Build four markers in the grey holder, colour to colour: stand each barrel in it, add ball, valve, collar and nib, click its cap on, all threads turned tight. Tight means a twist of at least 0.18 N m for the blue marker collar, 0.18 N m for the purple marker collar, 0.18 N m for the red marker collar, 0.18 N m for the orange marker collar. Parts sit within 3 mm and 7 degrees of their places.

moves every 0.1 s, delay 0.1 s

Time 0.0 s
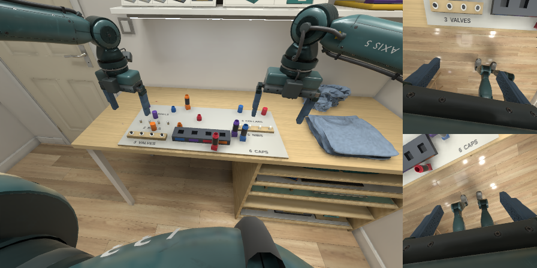C543 R553565336500600501596500472110e599521278 L441573354500600499596500472110e397501296 E516543

hold
B503501501
B511503504
B522506507
B533510511
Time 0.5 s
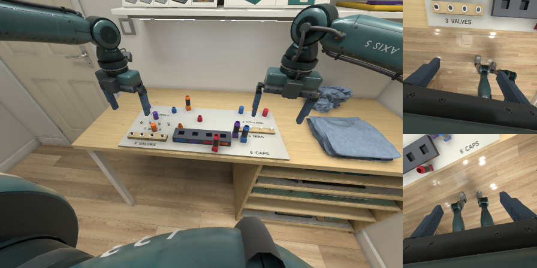C542 R553565336500600501596500472110e600521279 L441572354500600500596500472110e397501297 E516543

B543513514
B551515517
B557516520
B561518521
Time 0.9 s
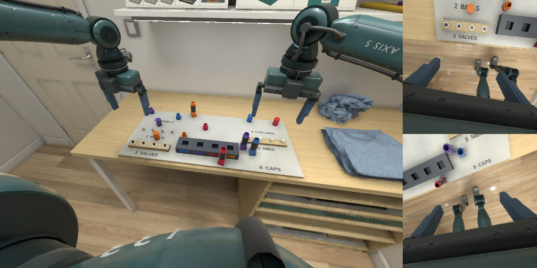C543 R553565336500600501596500472110e599521278 L441572354500600500596500472110e397501296 E516543

B564519522
B564519521
B562519521
B558518520
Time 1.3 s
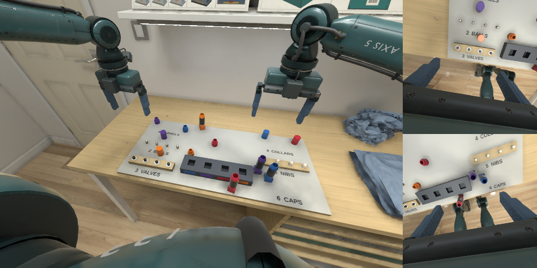C543 R553565336500600501596500472110e599521278 L441573354500600499596500472110e397501296 E516543

B553516518
B546513515
B537510513
B526507509
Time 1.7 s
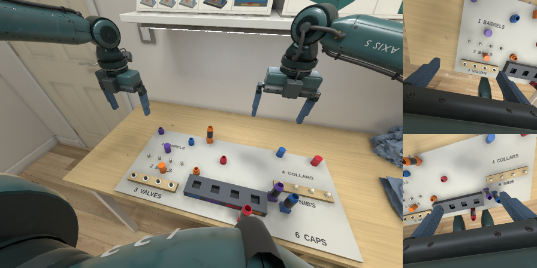C543 R553565336500600500596500472110e599521278 L441573354500600499596500472110e397501296 E516543

B515504505
hold
hold
B500500500
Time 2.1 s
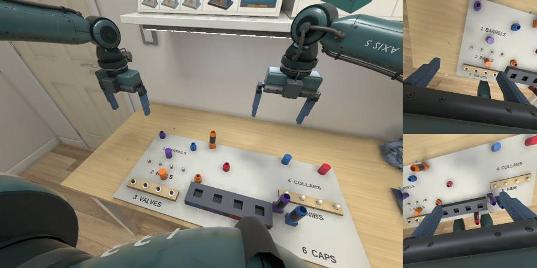C543 R553565336500600501596500472110e599521278 L441573354500600499596500472110e397501296 E516543

R500503500e500503500 L500503500e500503500
R500511501e500511500 L500511501e500511500
R500519500e500519500 L500519500e500519500
R500524500e500523500 L500524500e500523500
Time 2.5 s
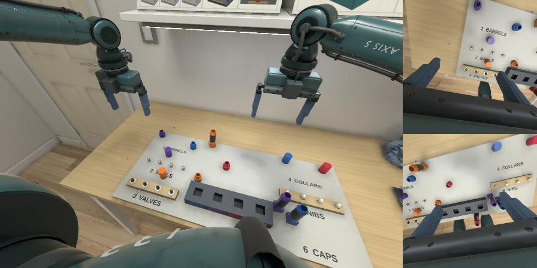C543 R553565336500600501596500472110e600521278 L441573354500600499596500472110e397501296 E516543

R500525500e500524500 L500525500e500523501
R500523500e500522500 L500523500e500522500
R500517500e499519500 L500517500e500520499
R500508500 L500508500e500512499
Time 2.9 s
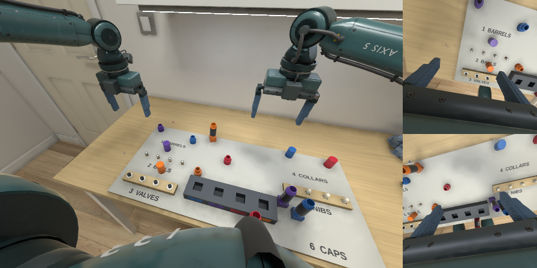C543 R553565336500600501596500472110e600521278 L441573354500600499596500472110e397501296 E516543

hold
hold
hold
hold
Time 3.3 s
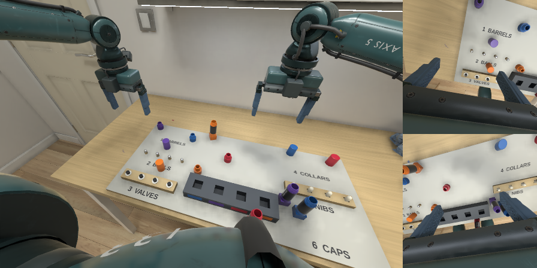C543 R553564336500600501596500472110e599521278 L441572354500600499596500472110e397501296 E516543

hold
E487512
E464532
E442551
E437556
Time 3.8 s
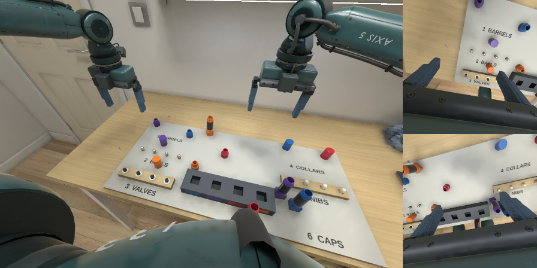C547 R544563341500600501598500479110e595519287 L431571350500600499598500480110e392499289 E512547

E453541
hold
hold
hold
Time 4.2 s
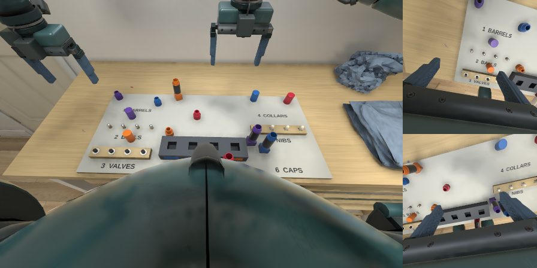C556 R521560350500600501600500499110e582516307 L409567337500600499600500499110e382496269 E500557

hold
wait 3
L499500500
L496499499500499500500
L492498498501497500500
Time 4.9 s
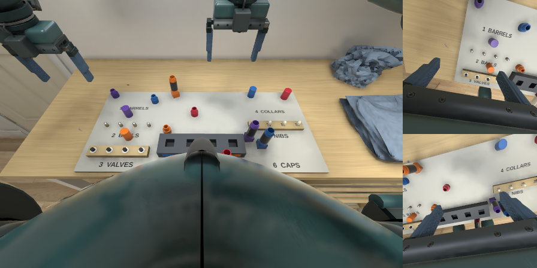C557 R520559350500600501600500499110e581516308 L408567337500600499600500501110e382496268 E500557

L489497496501496500500
L485496495501495500500e495499489
L482495494501494501500e494499487
L479495492501493500500e492501484
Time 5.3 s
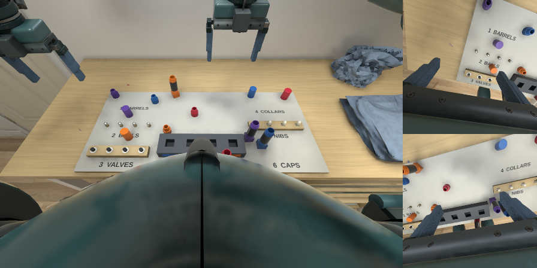C557 R520560350500600501600500499110e581516308 L402566335500600501600500508110e379497264 E500557

L477497489502491500500e491504481
L476497488502490499500e490506479
L476498487502490499500e489508478
L476500485501490498500e489510478
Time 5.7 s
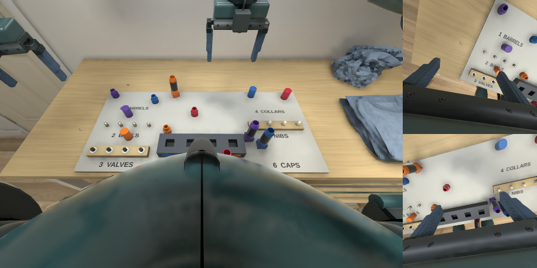C557 R520560350500600501600500499110e582516308 L392564330501600504598498522110e375499255 E500557

L477503484501490497500e489513477
L480506484501489496500e489517478
L484508484501490496500e489520479
R500500500 L488511485500491495500
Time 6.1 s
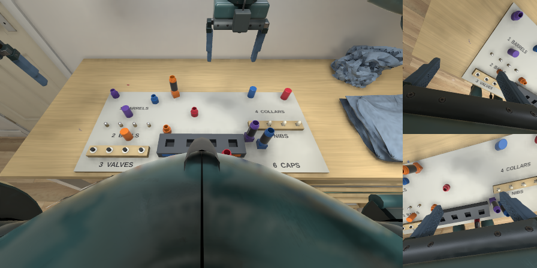C557 R520560350500600501600500499110e582516308 L383567323506600506593492536110e370506245 E500557

L492514487500491494500
L497517490500492493500e492527489
L504518493500494493500e493530492
L510519496500496493500e494532496
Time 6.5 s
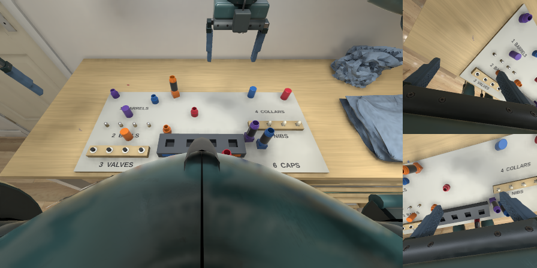C557 R520560350500600501600500499110e582516308 L382574318515599508587483546110e366518239 E500557

L516518500499498493500e496532503
L521517504499499493500e497532508
L526516507499501494500e499534510
Re500498500 L530512510500502495500e501529516
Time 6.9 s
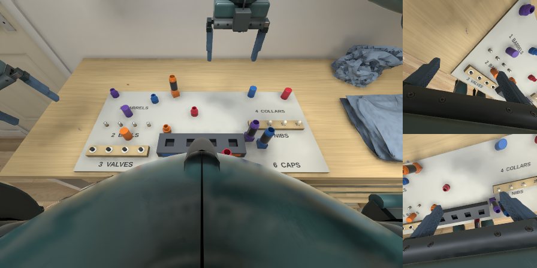C557 R520560350500600501600500499110e582516307 L391581320525597507584475548110e365532242 E500557

L534510512500504495500e502523520
L538506515500506496500e505522527
L539502515500507498500e507519530
L539500513500507499500e508513530
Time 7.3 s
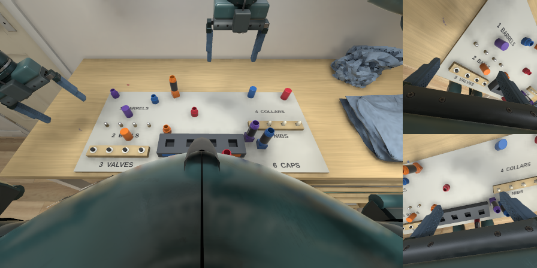C557 R520560350500600501600500499110e582516307 L407584325530595504586471541110e367542252 E500557

L538497512500508501500e509508531
L537495511500509502500e510504531
L536493509500509503500e511499531
L533492507500508504500e512496530
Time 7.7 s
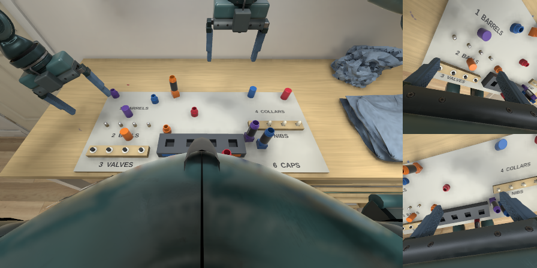C557 R520560350500600501600500499110e582516308 L423582330528596500592473530110e371544266 E500557

L530491505500508506500e512494528
L527490504500508507500e512491526
L523490503500507507500e513488525
L520490503501507507500e512487522
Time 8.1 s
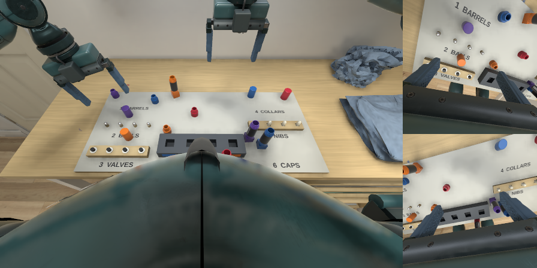C557 R520560350500600501600500499110e581516308 L435578332518598497597483519110e377540278 E500557

L516491502501506507500e511488518
L513491501501505507500e511488516
L511492501502504507500e510487514
L508494501502503506500e508488511
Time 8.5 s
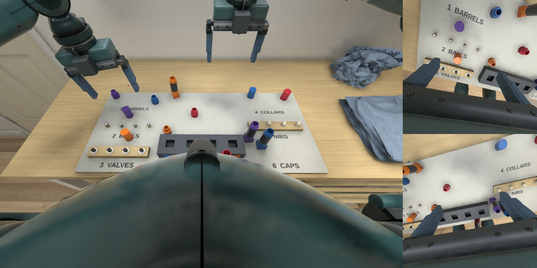C557 R520560350500600501600500499110e582516308 L441575333507600499599494511110e381535285 E500557

L506494501501502505500e507491509
L504495500501502504500e506493506
L503497500e504494504
L502499500500500501500
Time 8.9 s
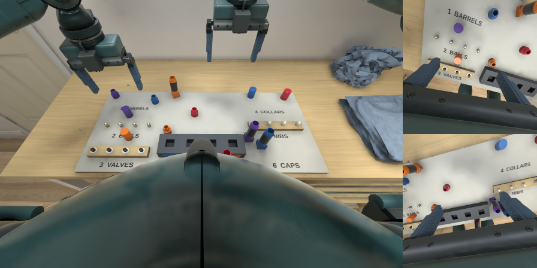C557 R520560350500600501600500499110e582516308 L443572333500600500600500508110e384531287 E500557

hold
L500500500
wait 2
R505506492500498500460
R512514483500496500460
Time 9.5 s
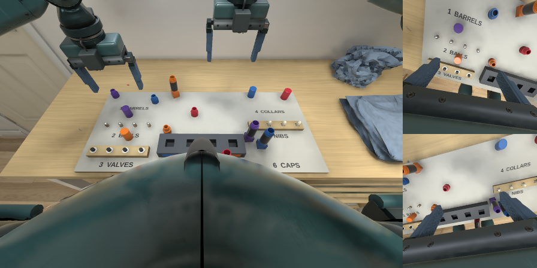C557 R520560350500600501600500500110e583516307 L443572333500600500600500508110e384531288 E500557

R519522473500495500460
R523528465500493500460
R526531461500492500460
R526532460499492500464
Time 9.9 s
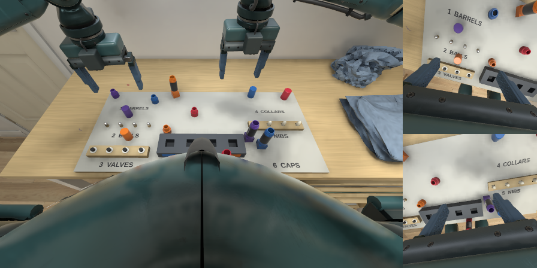C557 R529570337500600501600500509078e598522301 L443572333500600500600500508110e384531288 E500557

R525531462499492500500
R523529465499492500500
R517525475500494500500
R510519485500497500500
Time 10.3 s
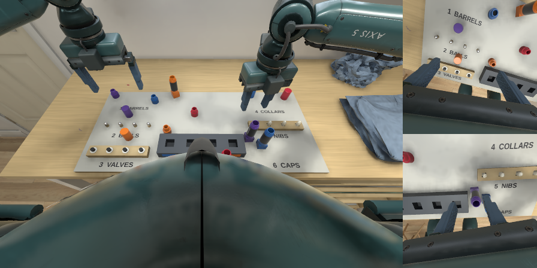C557 R539583322500600501598500520046e610528293 L443572333500600500600500508110e384531288 E500557

R504510493
hold
R500501500
hold
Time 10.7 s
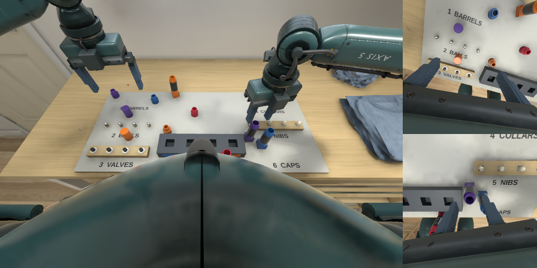C557 R541587319499600501598500522046e611530291 L443572333500600500600500508110e384531288 E500557

R500501500 L501500502500500500460
R500508500 L506502508500498500460
R500517500e499504501 L512506517500496500460
R500526500 L520510528500492500460
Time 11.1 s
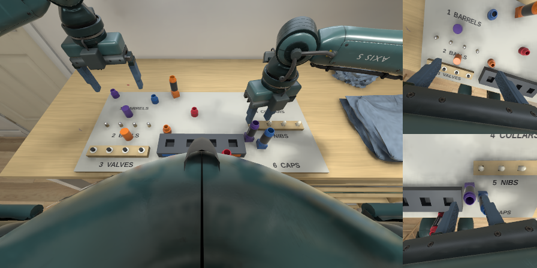C557 R541590319500600501598500522046e611531292 L445572335500600500600500510096e387531291 E500557

R500529500 L525512536500490500460
R500525500 L529514540500489500464
R500517500500500500460 L530514542500488500500
R500509500500500500460 L530514542500488500500
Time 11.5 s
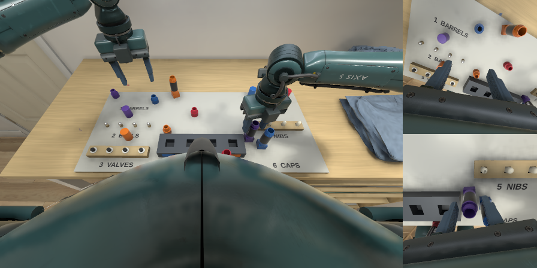C557 R541601319500600501598500522046e610535292 L456578350500600499597500525060e402533303 E500557

R500503500500500500460 L529514541501488500500
R500500500500500500467 L528515539501489500500
L525515535501490500500
L518514526501492500500
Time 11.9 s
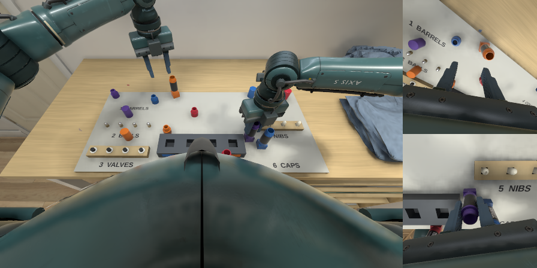C557 R541602319500600501598500522027e610536292 L468584367500600499591501540046e421535311 E500557

L511512516501495500500
L504507508
hold
hold
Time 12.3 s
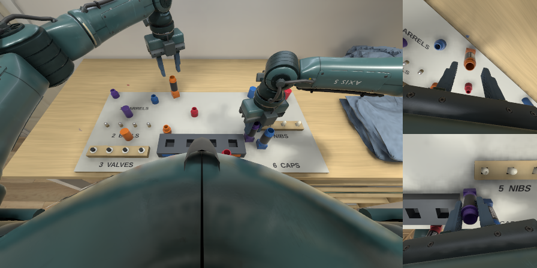C557 R541602319500600501598500522027e610536292 L472588373499600500589501546046e428537313 E500557

hold
R500490500
R499479500
R499466500
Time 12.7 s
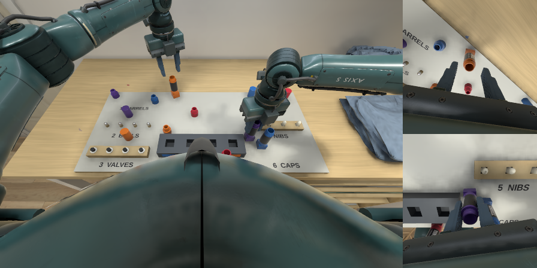C557 R541598319500600501598500522027e610534292 L472588373500600500589500546046e427537313 E500557

R499456500
R497451500
R494451499e495475502
R485460497 Le499495500
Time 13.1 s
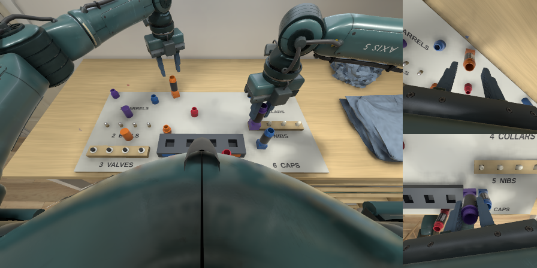C557 R539578319500600501598500522027e610525292 L472588373500600500589500546046e427537313 E500557

R474473496500501500500
R463493494
R456511493500501500500
R453520492500502500500
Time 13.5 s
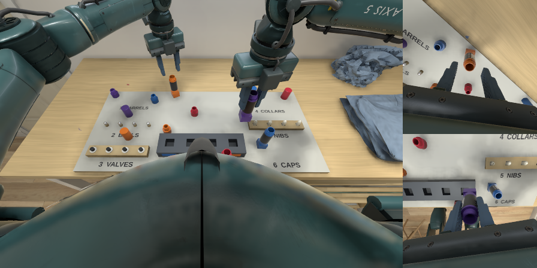C557 R525573316500600501598500520027e598521301 L472587373499600500589500546046e427535313 E500557

R453521492e459504523
R453520492500502501500e457504520
R453520492
R455520492500501501500
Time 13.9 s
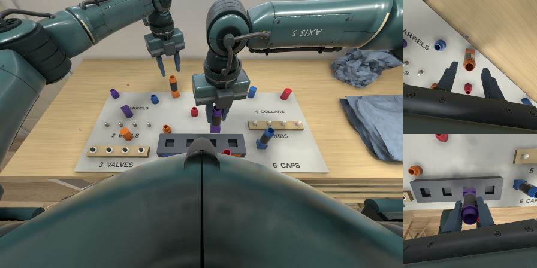C557 R504582313500600500598500518027e579524310 L472588373499600500589500546046e427535313 E500557

R459519493500501500500
R471517495500501500500
R484514497
R494508499 L501500500
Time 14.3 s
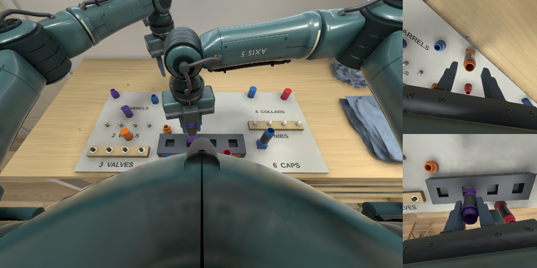C557 R492590311500600500599500517027e566528313 L472588373500600500589500546046e427535313 E500557

hold
hold
hold
R501506500 L501508498
R501512499 L502517497
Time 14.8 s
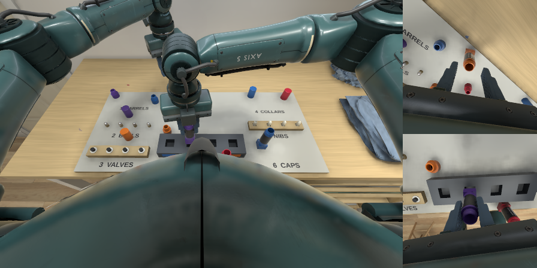C557 R491590311500600500599500517027e566529313 L472588373500600500589500546046e427536313 E500557

R500515499 L501526498
R500515500 L500529499
R500516500 L500525499
R500514500 L500518500
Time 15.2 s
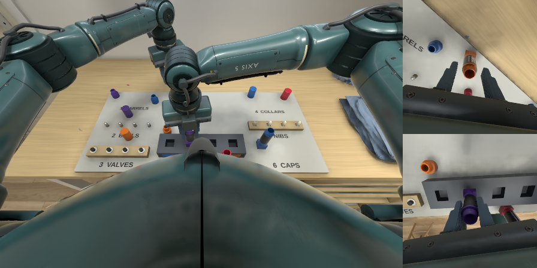C557 R491597311500600500599500517027e566533313 L473599372500600500589500546046e427541312 E500557

R500508500 L501509500
R500503500
L500500500
L500500500500500499460
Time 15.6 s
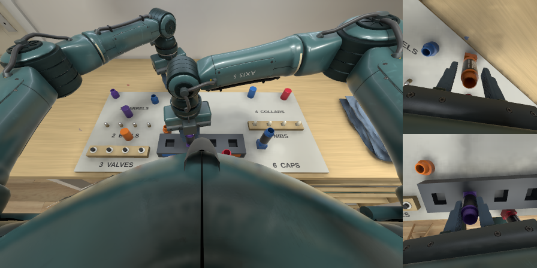C557 R491600311500600500599500517027e565534313 L473603372500600500589500546046e427543312 E500557

L500500500500500499460
L500500500500500500460
L500500501500500500464
hold
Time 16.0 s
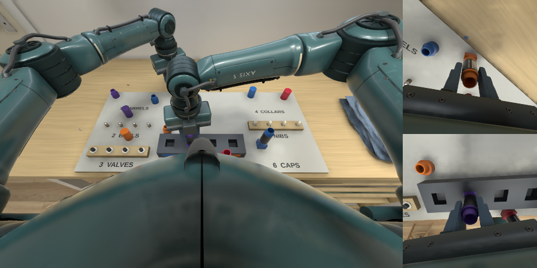C557 R491600311500600500599500517027e565533313 L473603372500600500589500546028e427543312 E500557

hold
L500500500
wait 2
R500501500500500500519
R500500500
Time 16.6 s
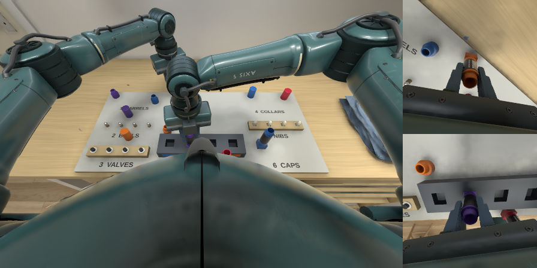C557 R491600311500600500599500517028e565534313 L473603372500600500589500546027e427543312 E500557

R500498500
R500495500
R500488500
R500478500
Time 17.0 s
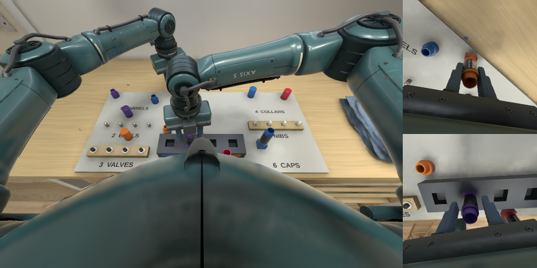C557 R491598311500600500599500517046e565532313 L473603372500600500589500546027e427543312 E500557

R501465501
R503455502
R507449503
R513452505
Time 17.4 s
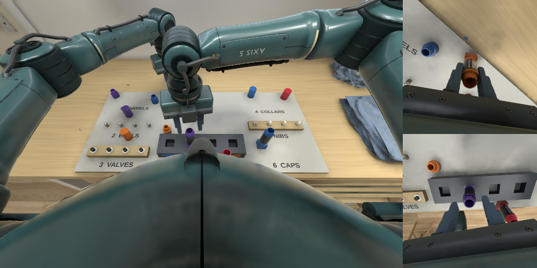C557 R492582311500600500599500517046e568523312 L473603372500600500589500546027e427543312 E500557

R527467510500502500500
R539485514500503500500e537493490 L500498500
R547501517500503500500e544500487 L501490499
R549510518500503500500 L502480497
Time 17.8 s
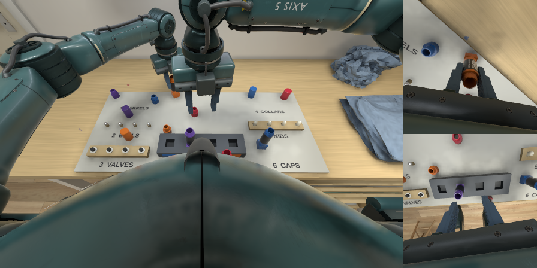C557 R505570316499600501599501514046e582519308 L473602372500600500589500546027e427542312 E500557

R549514518500503499500 L508470491500502500500
R549514518500503499500 L515466482500504500500
R549513517500503500500 L523469472500506501500
R549513518500503500500 L529478465499508501500
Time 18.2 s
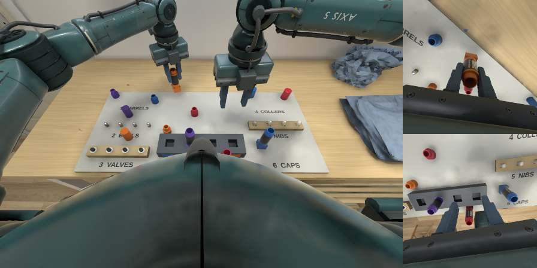C557 R526576323500600501600500509046e600524300 L477589367500600501590500543027e425537312 E500557

R549513518500503499500 L532487462499508500500
R549514518500504499500 L533494461499508499500e504497501
R549513518500504500500 L534498460500509500500e508496502
R549513518500503500500e520505479 L534500460500509500500
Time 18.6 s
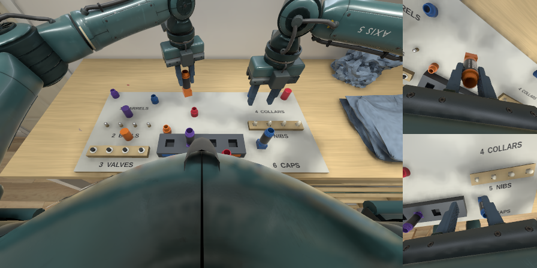C557 R547582331500600500600500504046e613529290 L491585350500600500595500531027e426535313 E500557

R547513517500503500500 L534501460499509500500
R542512516501503500500 L533500461499509500500
R531514511500502499500 L533501461500509500500
R519513507500501499500 L533502462500508499500
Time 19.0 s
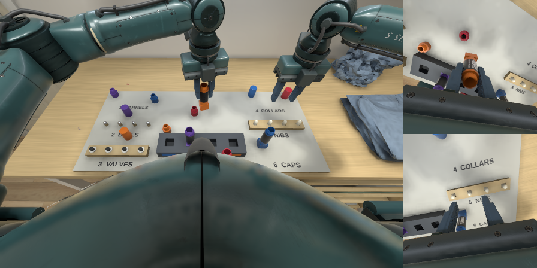C557 R567586338499600501600501500046e618530283 L505583333499600500598501518027e434535314 E500557

R508508504 L531503463500508499500
L530504465499508500500
L528506467499507500500
L525508470500506500500
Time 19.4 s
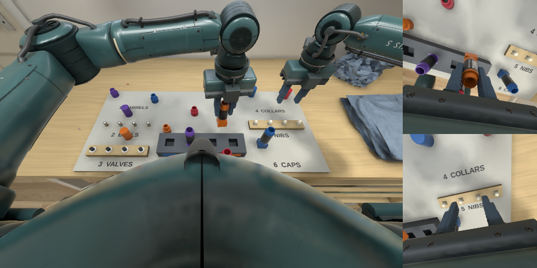C557 R570589339500600501600500500046e619530282 L519585318500600500600500506027e445537314 E500557

L518511479500505500500e516501499
L511512488e509502499
L505508495e504504499
hold
